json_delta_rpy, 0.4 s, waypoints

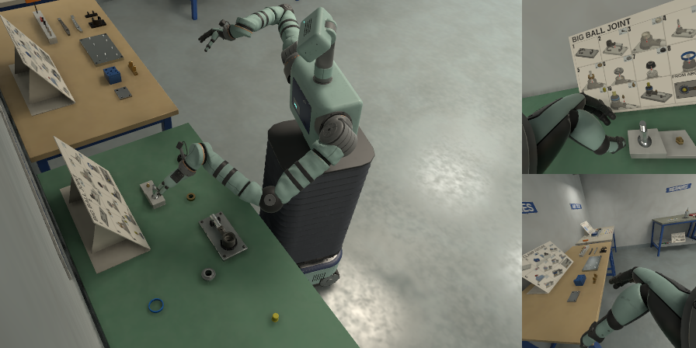R 358 -460 1147, 78 9 -62, 1 -99 -13, 81, tips 13 -10 103, 18 89 104, 3 90 105. L 631 93 937, 31 -35 -88, -75 -66 -1, 30, tips 13 -18 105, 20 -61 105, 5 -60 105. Base. Camera 717 1206 2235, -25 -62 -74, -95 30 8

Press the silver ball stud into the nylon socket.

{"right": {"position": {"x": -0.5, "y": 0.8, "z": 0.6}, "rotation": {"roll": 0.0, "pitch": 0.0, "yaw": 0.1}}, "left": {"position": {"x": 19.5, "y": -25.0, "z": -8.4}, "rotation": {"roll": 0.2, "pitch": 0.4, "yaw": -3.3}, "thumb": {"thumb_x": -0.2, "thumb_y": 0.3, "thumb_z": 0.0}, "index": {"index_x": 0.0, "index_y": 0.9, "index_z": 0.0}}, "base": {"forward": 0.0, "left": -0.1, "turn_left": 0.0}}
